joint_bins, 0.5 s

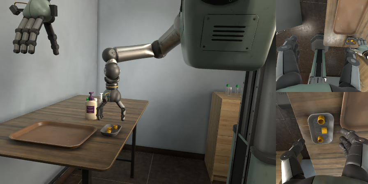R joints 50 61 -67 105 -84 -24 129, 436 -356 85, 0 -5 -100, 100 1 0, 99, tips 0 -59 145, 23 57 146, 0 57 146, -23 57 146. L joints 128 1 -122 81 -66 42 -101, 560 -8 397, 0 0 -100, 0 -100 0, 126, tips 0 76 145, 23 -74 147, 0 -74 147, -23 -74 147. Torso joints 790. Camera 150 547 384, 17 -97 -17, -98 -18 5

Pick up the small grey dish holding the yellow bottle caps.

129 125 128 127 124 128 133 201 128 128 128 128 128 128 128 128 128 128 128 128 128 128 128 128 128 128 128 255 128 128 128 128 128 128 128 128 128 128 128 128 127
